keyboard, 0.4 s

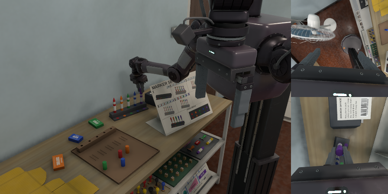R -39 710 1541, 14 98 17, 79 -1 -61, 19. L 135 230 429, 0 100 0, -34 0 94, 110. Base. Camera 1647, -1 44 90, 100 1 0

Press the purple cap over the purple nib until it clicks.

R> z14
